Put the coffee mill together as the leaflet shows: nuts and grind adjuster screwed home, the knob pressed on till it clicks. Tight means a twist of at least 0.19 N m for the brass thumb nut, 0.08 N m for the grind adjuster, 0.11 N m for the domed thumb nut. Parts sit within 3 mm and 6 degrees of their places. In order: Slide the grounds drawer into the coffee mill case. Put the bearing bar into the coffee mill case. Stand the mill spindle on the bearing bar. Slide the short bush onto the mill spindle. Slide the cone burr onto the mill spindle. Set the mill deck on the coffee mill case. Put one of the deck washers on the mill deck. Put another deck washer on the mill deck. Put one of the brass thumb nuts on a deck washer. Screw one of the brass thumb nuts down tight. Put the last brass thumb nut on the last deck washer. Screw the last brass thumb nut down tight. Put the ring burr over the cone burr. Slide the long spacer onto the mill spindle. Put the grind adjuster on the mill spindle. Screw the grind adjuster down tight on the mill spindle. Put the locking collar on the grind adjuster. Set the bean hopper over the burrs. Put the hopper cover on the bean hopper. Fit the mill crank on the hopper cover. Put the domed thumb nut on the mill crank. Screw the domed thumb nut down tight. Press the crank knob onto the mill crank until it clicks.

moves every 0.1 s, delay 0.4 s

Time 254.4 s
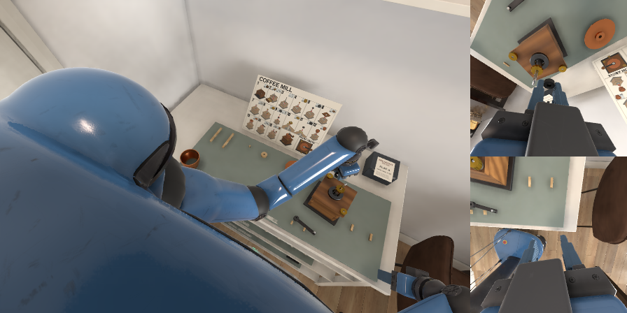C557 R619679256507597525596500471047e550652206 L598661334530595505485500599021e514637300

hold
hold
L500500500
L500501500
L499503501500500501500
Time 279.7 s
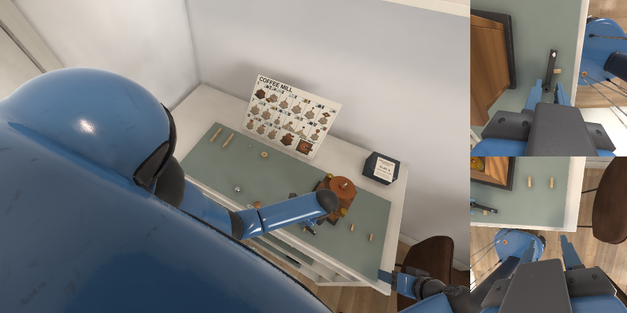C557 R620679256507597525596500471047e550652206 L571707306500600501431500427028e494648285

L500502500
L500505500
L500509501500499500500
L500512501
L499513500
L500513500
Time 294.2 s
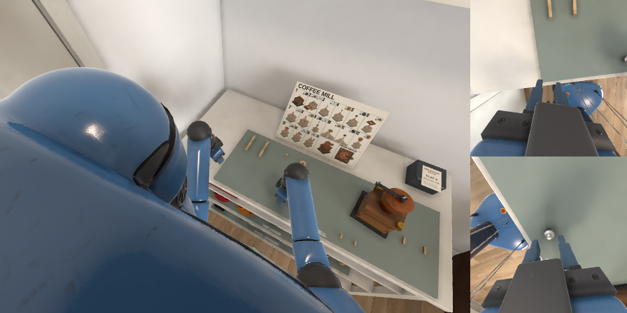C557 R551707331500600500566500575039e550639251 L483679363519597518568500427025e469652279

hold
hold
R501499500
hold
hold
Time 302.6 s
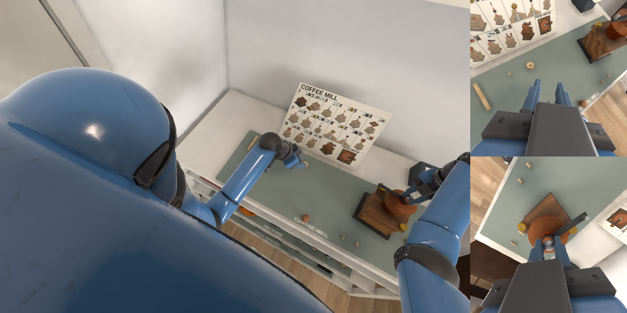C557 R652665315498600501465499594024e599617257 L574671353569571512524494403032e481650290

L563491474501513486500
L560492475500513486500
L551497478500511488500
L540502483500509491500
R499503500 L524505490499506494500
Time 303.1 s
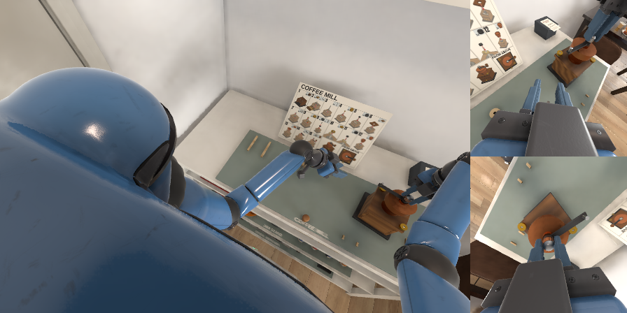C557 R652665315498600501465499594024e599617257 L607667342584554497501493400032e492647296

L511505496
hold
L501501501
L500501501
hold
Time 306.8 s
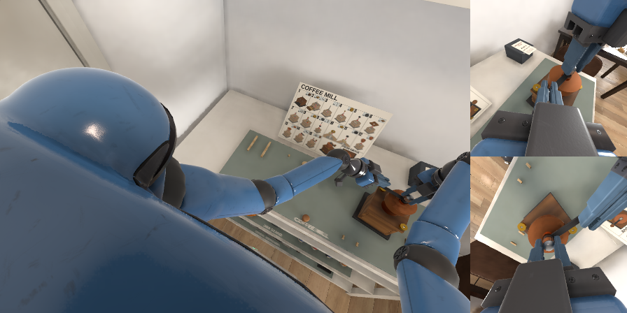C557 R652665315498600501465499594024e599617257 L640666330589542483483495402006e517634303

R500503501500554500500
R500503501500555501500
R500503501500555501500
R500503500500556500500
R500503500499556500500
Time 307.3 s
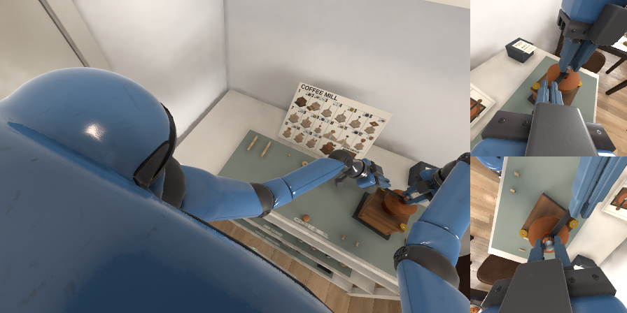C557 R652665315498600502501499600024e599618257 L639665328588545484483499401007e516635302

R500503500500556501500
R500503500500556501500
R500503500500556501500
R500503500500556500500
R500503499500557500500
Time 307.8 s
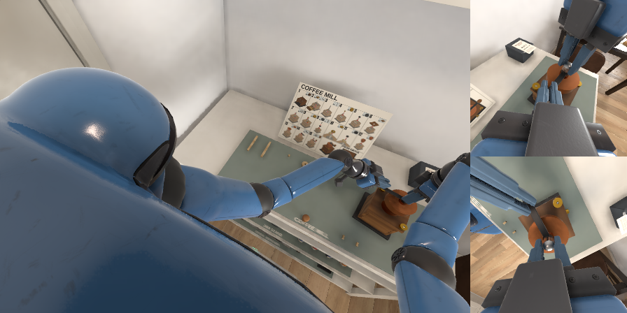C557 R652665315500600502588499548024e598618257 L639665329588545484483499401007e516635302

R500503499500557501500
R500503500500556501500
R500503500500556501500
R500503499500556501500
R500503499500556501500
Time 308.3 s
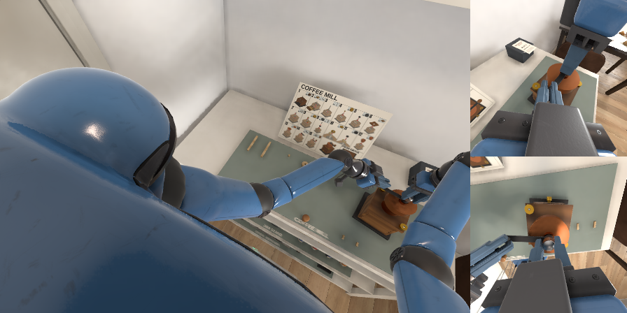C557 R653666315502600501577499436024e597619257 L639665328588545484483499401007e516635302

R500503499500556500500
R499502499500556500500
R499502499500556501500
R500502500500556501500
R500502500499556501500
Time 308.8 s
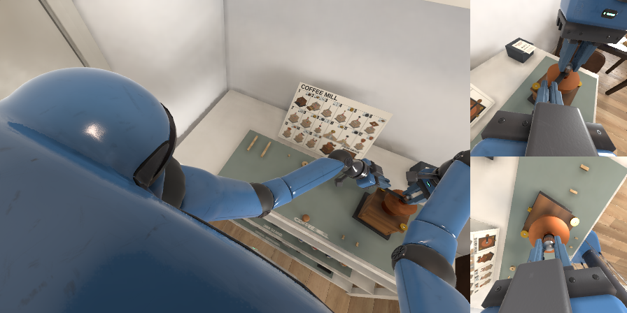C557 R653666315501600499492499400024e598617258 L639665328588545484483499401007e516635302

R499502499500556500500
R499502499500556500500
R499502500500556501500
R499502500500552501500
R499502500500533500500
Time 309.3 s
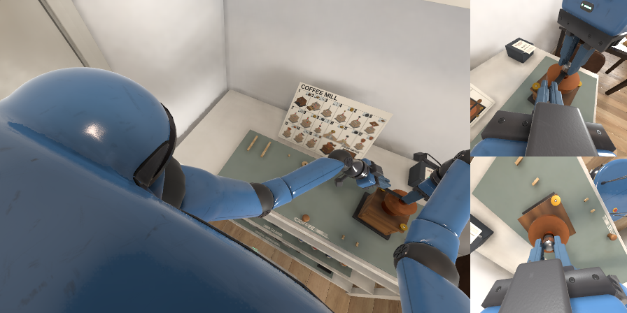C557 R653666315500600498409499460024e599616258 L639665329588545484483499401007e516635302

hold
hold
R500502500
R500502500500500501510
R500502500500500501507
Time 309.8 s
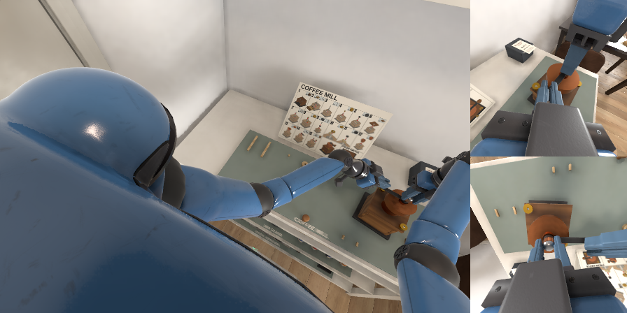C557 R652666315499600499413499549024e598617258 L639665328588545484483499402007e516635302

hold
hold
hold
hold
R500500500500496500500
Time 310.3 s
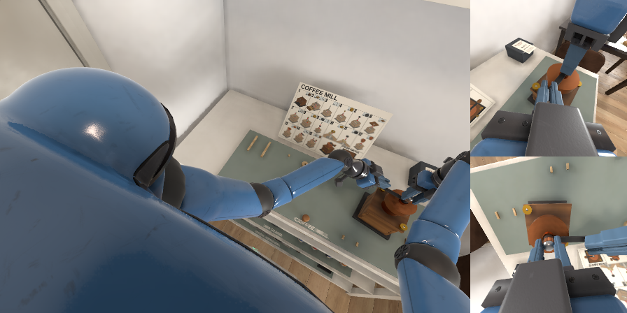C557 R652666315498600499413499550024e599616258 L639665328588545484483499402007e516635302

R500499500500476500500
R500498500500455500500
R500499500500446500500
R500500500500444500500
R500500500500443500500
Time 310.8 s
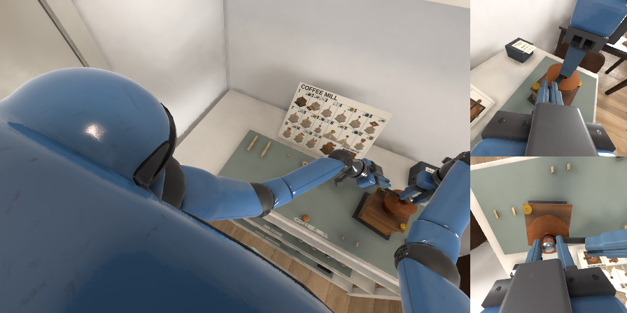C557 R652666315498600499409499542031e599617258 L639665328588545484483499402007e515635302

R500500500501443500500
R500500499501444500500
R500499499500444500500
R500499500500444500500
R500500501500444500500
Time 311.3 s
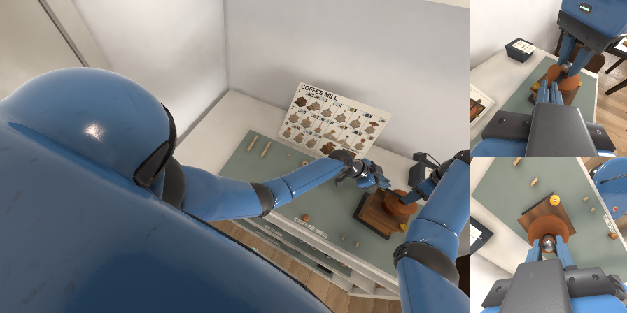C557 R652666315500600498425499434031e598617258 L639665328588545484483499402007e516635302

R500500500500444499500
R500500500500444499500
R500500500500444500500
R500500500500443500500
R500500500500443500500
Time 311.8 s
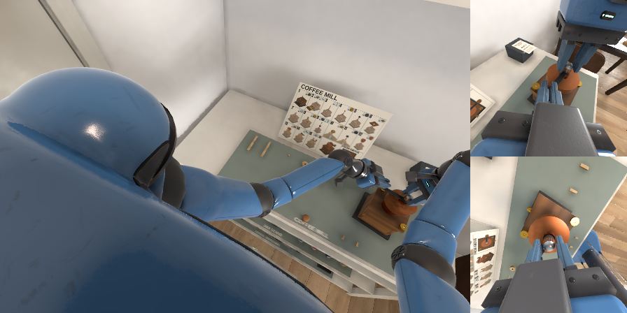C557 R652666315502600500524499403031e597618257 L639665328588545484483499402007e515635302

R499499500500444500500
R499499500500444500500
R499500500500444500500
R500500500500444500500
R500500500500444500500
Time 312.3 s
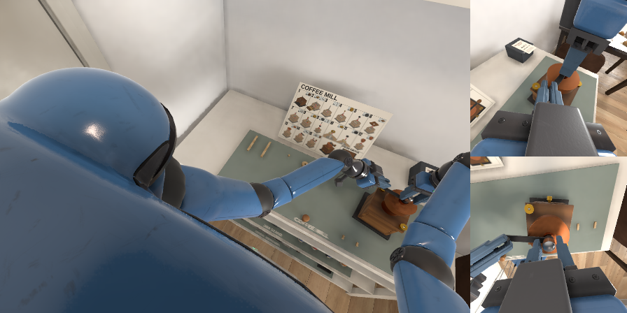C557 R652666315501600502597499476031e597619257 L639665328588545484483499402007e515635302

R500499500500443500500
R499499500500443500500
R499500499501444500500
R500500500501448500485
R500500500500468499500
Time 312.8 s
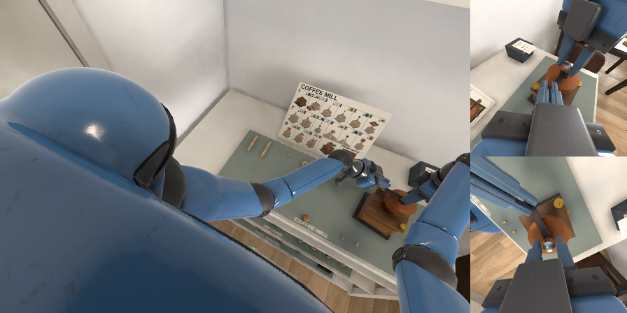C557 R652666315499600502574500567031e598618257 L639665328588545484483499402007e515635302

R500499500500489499500
hold
hold
hold
hold
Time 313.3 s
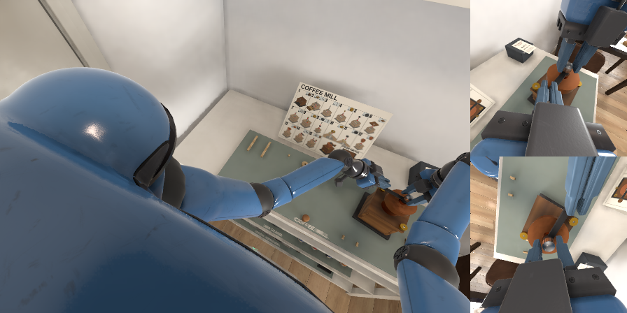C557 R652666315498600501500499600031e598617257 L639665328588545484483499402007e515635302

hold
hold
hold
R499500500500504500500
R500500500500524500500
R500500500500546500500
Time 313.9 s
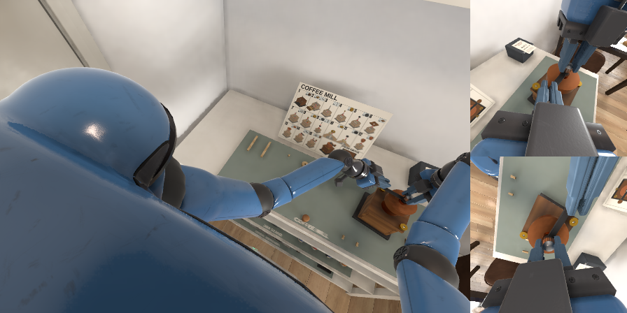C557 R652666315498600501499499600024e598617257 L639665328588545484483499402007e516635302

R500500500500555500500
R500500500500556500500
R500500500500556501500
R500500500500556501500
R500500500500556500500
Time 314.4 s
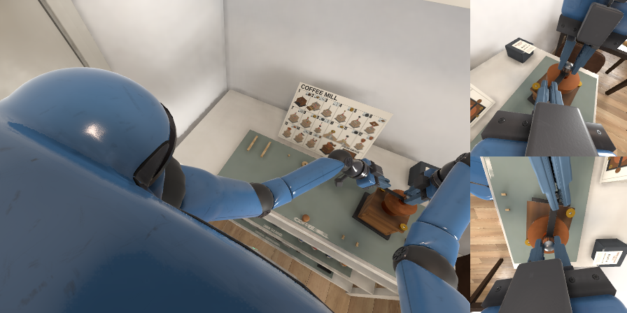C557 R652666315499600502546499589024e598618257 L639665328588545484483499402007e515635302

R500500500500556500500
R500500500500557500500
R500500499500557500500
R500500499500556501500
R500500500500556501500
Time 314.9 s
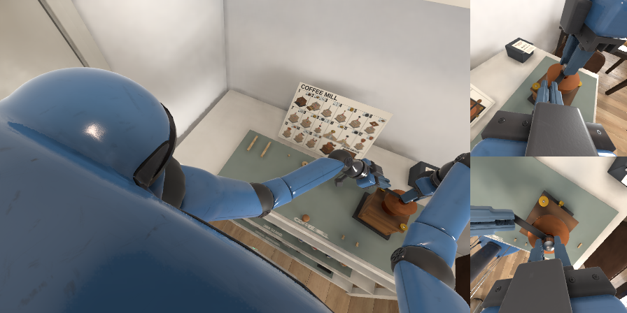C557 R652666315501600502600499490024e597619257 L639665328588545484483499402007e516635302

R500500500500557500500
R499500500500556500500
R499500499500556500500
R500500500500556500500
R500500500500556500500
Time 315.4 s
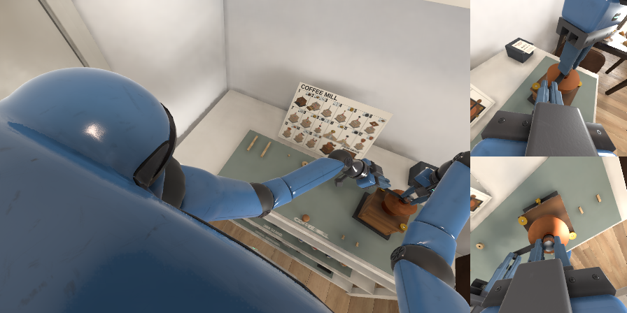C557 R653666315502600500537499407024e597618257 L639665328588545484483499402007e516635302

R500500500500557500500
R499500500500557500500
R499500500500556500500
R499500500500556500500
R500500499500556500500
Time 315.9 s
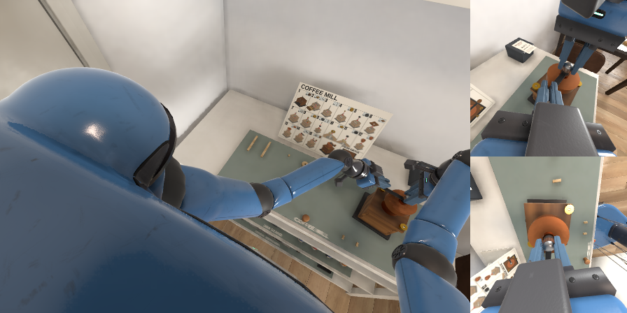C557 R652666315501600498435499424024e598617258 L639665328588545484483499402007e516635302

R500500499500556500500
R499500500500553501510
R499500500500533501508
hold
R499500500500501500500
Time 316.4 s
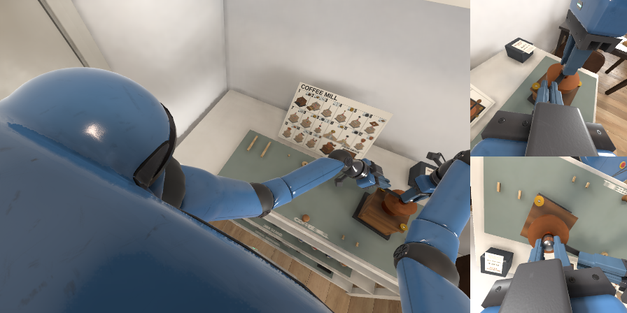C557 R652666315499600498401499512023e598617258 L639665328588545484482499402007e516635302

R500499500
hold
hold
hold
hold
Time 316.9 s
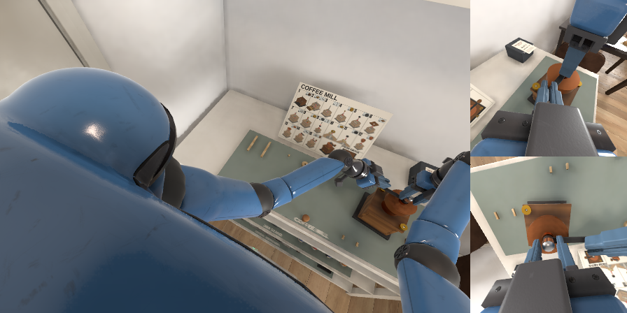C557 R652666315498600499413499550031e599617258 L639665328588545484483499402007e516635302

hold
R500500500500476500500
R500500500500452500500
R500499500500444500500
R500499499500444500500
R500500499500444500500
R500500500501443500500
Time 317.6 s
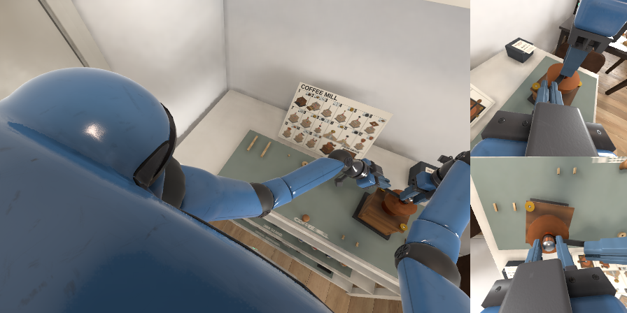C557 R652666315498600498401499515031e599616258 L639665328588545484483499402007e515635302

R500500500501443500500
R500500500500444499500
R500499500500444499500
R500499500500444500500
R500500500500444500500
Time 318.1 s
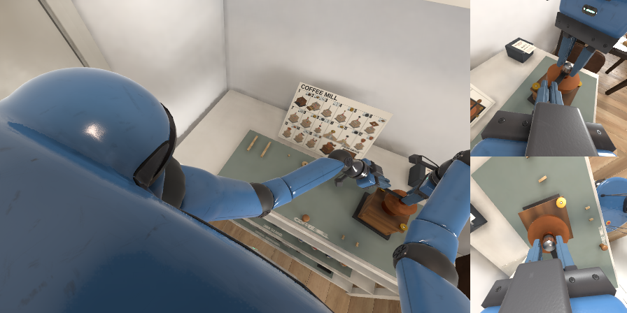C557 R652666315500600498433499426031e598617258 L639665328588545484483499402007e516635302

R500500500500444500500
R500500500500444500500
R500500500500444500500
R499500500500443500500
R499499500500443500500
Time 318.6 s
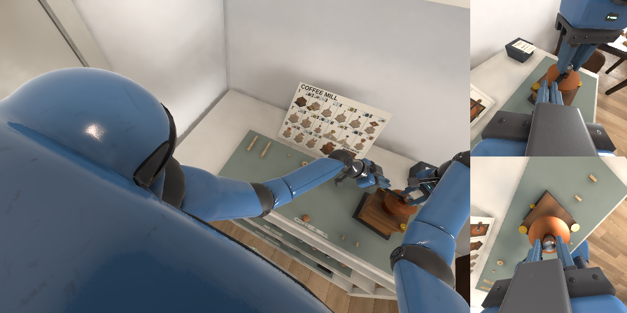C557 R652666315502600500534499406031e597618257 L639665328588545484483499402007e516635302

R500499500500444500500
R500499500500444500500
R500500500500444499500
R499500500500444499500
R499500500500444500500
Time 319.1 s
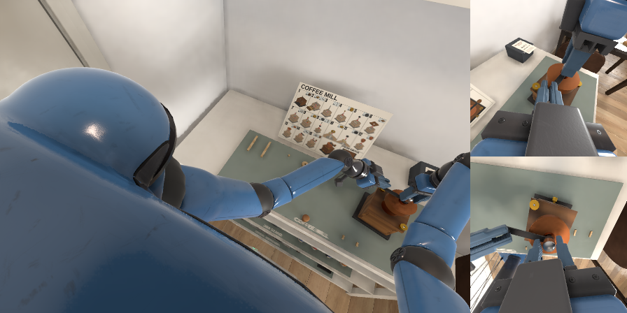C557 R652666315500600502600500498031e598618257 L639665328588545484483499402007e516635302

R499499500500444500500
R500499499500443500500
R500500499500447500486
R500500500501468500500
R500499500501490500500
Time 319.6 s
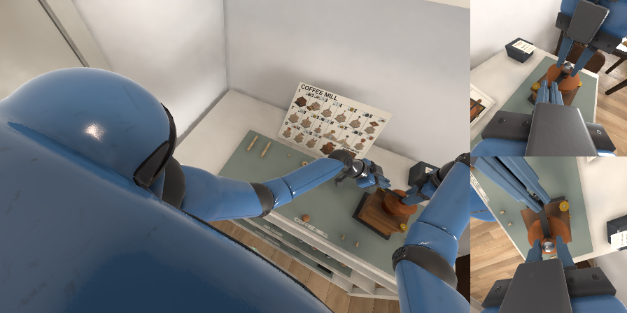C557 R652666315499600502548499587031e598618257 L639665328588545484483499402007e516635302

hold
R499500500500500500500
hold
R499500500500504500492
R500500500500524500500
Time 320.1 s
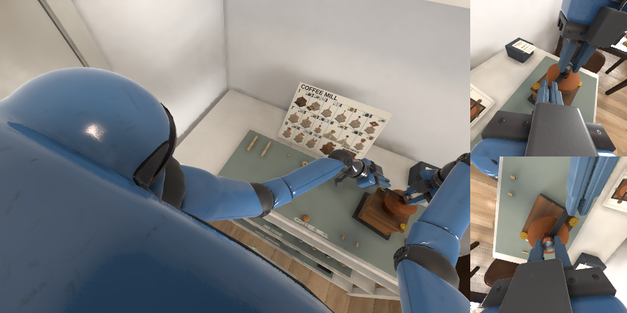C557 R652666315498600501500499600024e598617257 L639665328588545484483499402007e515635302

R500500500499546500500
R500500500499555500500
R500500500500556500500
R500500500500556501500
R500500500500556501500
R500500500500556500500
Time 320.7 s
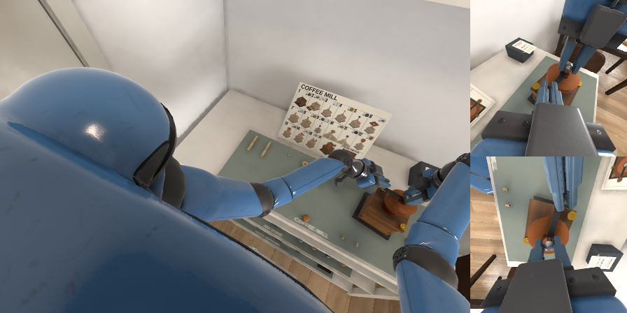C557 R652666315499600502546499589024e598618257 L639665328588545484483499401007e515635302

R500500500500556500500
R500500500500557500500
R500500500500557500500
R500500500500556500500
R500500500500556501500
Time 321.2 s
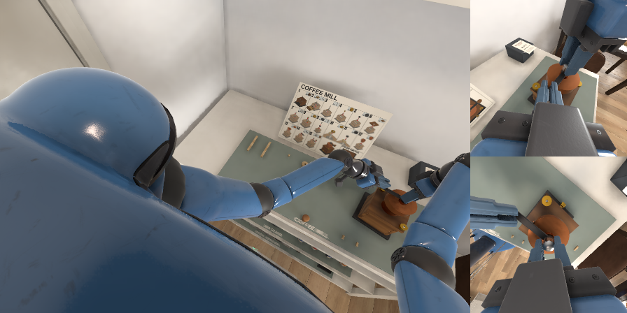C557 R652666315501600502599499512024e597619257 L639665328588545484483499401007e515635302

R500500499501556501500
R500500499501556500500
R500500500500556500500
R499500500500557500500
R499500500500557500500
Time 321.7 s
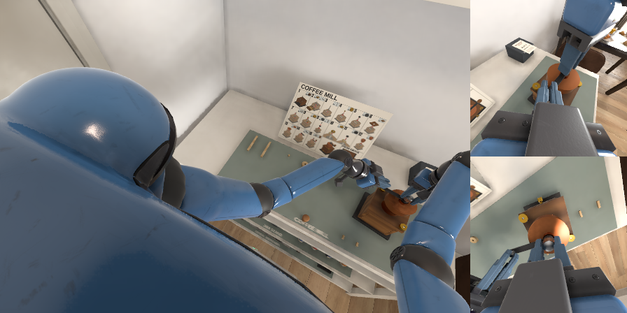C557 R652666315502600500547499412024e597618257 L639665328588545484483499401007e516635302

R500500500500556500500
R500500500500556500500
R500500500500556500500
R499500500500556500500
R499500500500556500500
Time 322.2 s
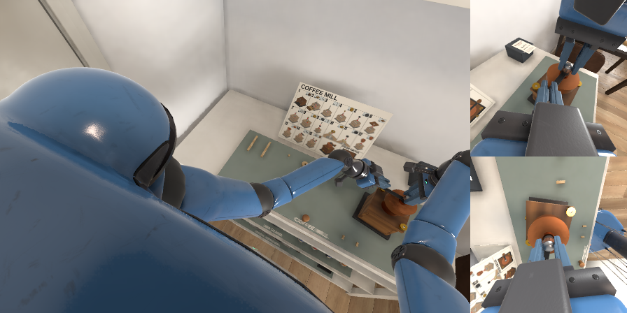C557 R652666315501600498443499418024e598617258 L639665328588545484483499402007e516635302

R499500500500557500500
R499500500500553500510
R500500500501532500507
hold
R500500500500502500500
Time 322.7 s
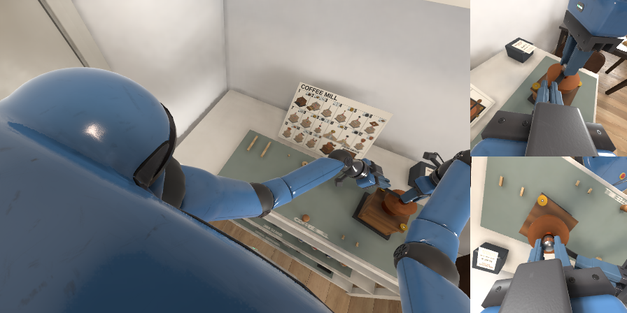C557 R652666315499600498401499512024e598616258 L638665328588545484483499402007e515635302

hold
hold
R499499500
hold
hold
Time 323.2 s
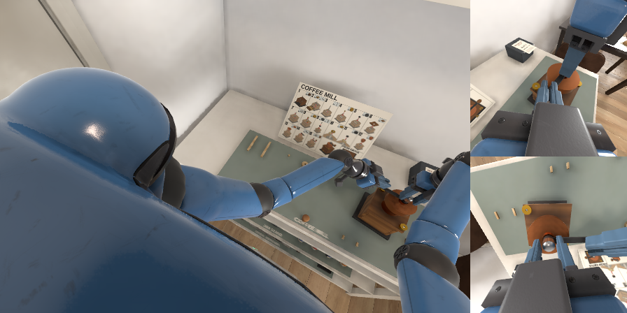C557 R652667315498600499413499550031e598617258 L639665328588545484483499402007e516635302

hold
R500500500500475500500
R501500500500451500500
R500499500500445500500
R500499499500444500500
R500500499500443500500
R500500500500444500500
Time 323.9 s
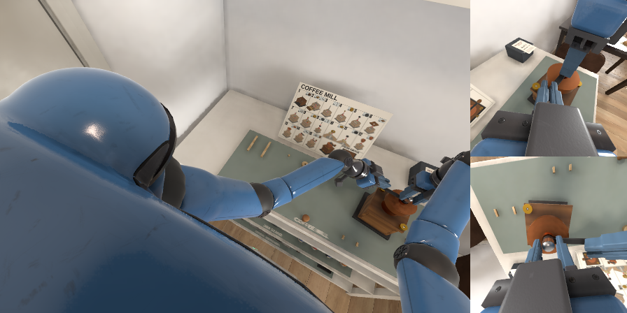C557 R652667315498600499407499536031e598617258 L639665328588545484483499402007e516635302

R500499500500444500500
R500499500500444500500
R500500500500444500500
R500500500500444500500
R500500500500444500500
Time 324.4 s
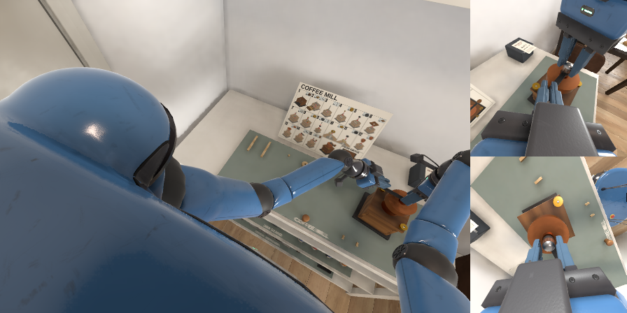C557 R652666315500600498432499426031e598617258 L639665328588545484483499402007e516635302

R500500500500443500500
R500500500500443500500
R500500500500444500500
R500499500500444500500
R500499500500444500500
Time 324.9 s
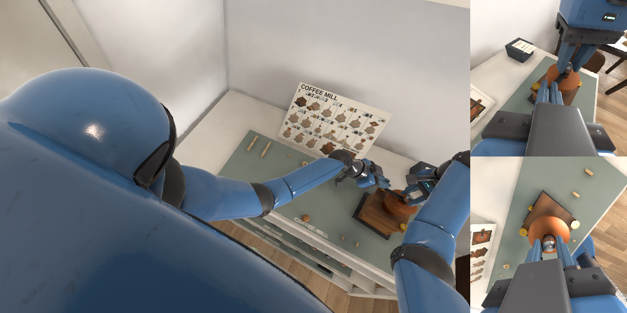C557 R652666315502600500534499406031e597618257 L639665328588545484483499402007e516635302

R499500500500444500500
R499500500500443500500
R500499500500444500500
R500499500501444500500
R499500500501444500500
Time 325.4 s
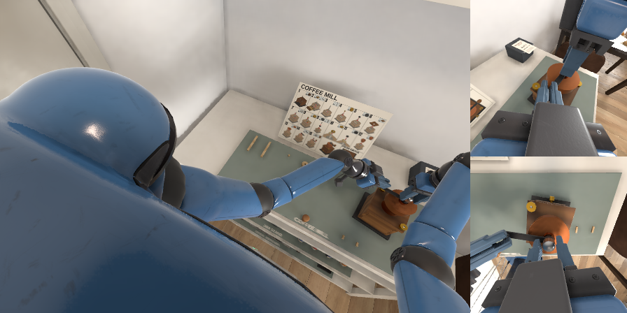C557 R652666315501600501599499487031e597619257 L639665328588545484483499402007e516635302

R499500499500444500500
R499499500500444499500
R500500500500447499486
R500500500500467500500
hold
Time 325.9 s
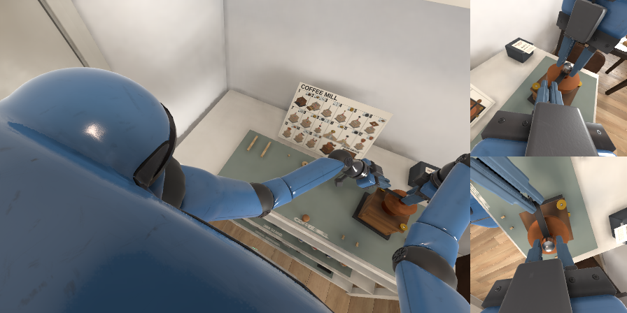C557 R652666315498600502558499582031e598618257 L639665328588545484483499402007e515635302

hold
hold
hold
R499499500500504500492
R499499500500524500500
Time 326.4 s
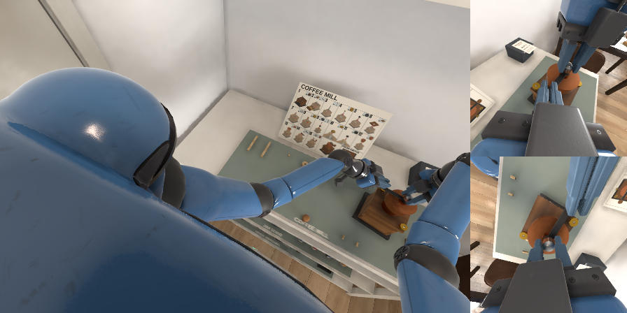C557 R652666315498600501499499600025e599617257 L639665328588545484483499402007e516635302

R500499500500545500500
R500499500500554500500
R500499500500556500500
R500499500500557500500
R500499500500557500500
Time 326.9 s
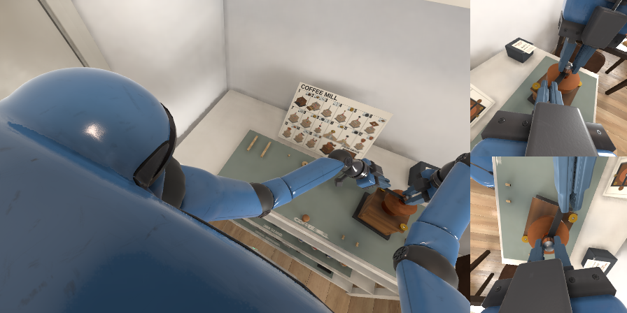C557 R652666315499600502535499594024e598618257 L638665328588545484483499402007e515635302

R500499500500556500500
R500499500500556500500
R500499500500557501500
R500499500501556501500
R500500499500556500500
